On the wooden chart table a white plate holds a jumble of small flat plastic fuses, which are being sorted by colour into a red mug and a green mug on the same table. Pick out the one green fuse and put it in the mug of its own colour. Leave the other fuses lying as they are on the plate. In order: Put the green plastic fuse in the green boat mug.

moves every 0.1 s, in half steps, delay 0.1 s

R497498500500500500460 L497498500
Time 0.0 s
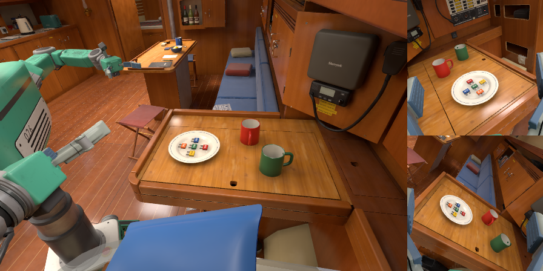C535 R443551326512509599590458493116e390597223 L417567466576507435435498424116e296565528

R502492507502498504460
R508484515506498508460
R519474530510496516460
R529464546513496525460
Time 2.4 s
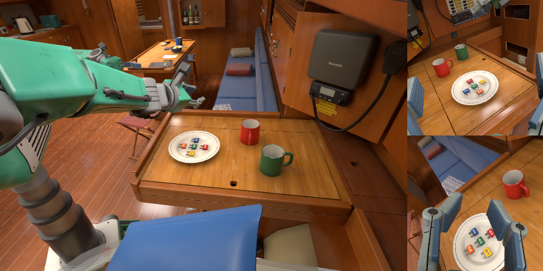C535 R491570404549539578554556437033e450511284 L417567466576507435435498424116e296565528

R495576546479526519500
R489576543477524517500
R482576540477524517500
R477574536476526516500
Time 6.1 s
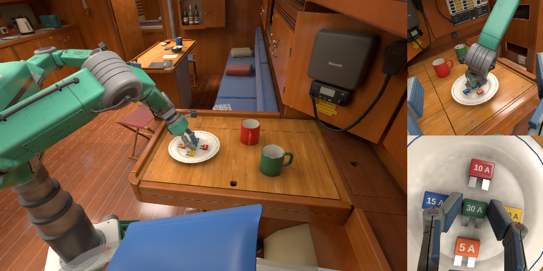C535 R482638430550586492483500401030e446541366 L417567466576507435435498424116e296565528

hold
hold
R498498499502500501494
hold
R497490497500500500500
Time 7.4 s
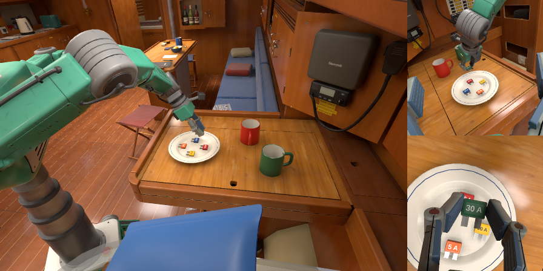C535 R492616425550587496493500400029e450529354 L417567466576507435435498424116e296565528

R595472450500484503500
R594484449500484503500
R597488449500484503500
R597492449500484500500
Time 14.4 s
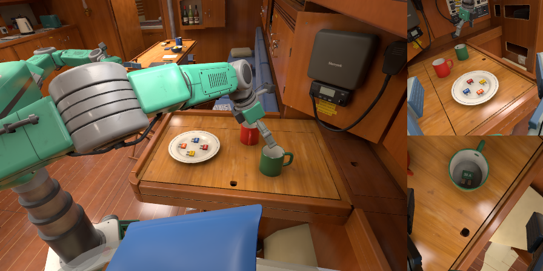C535 R540596387543590512527500404116e464532315 L417567466576507435435498424116e296566528

done
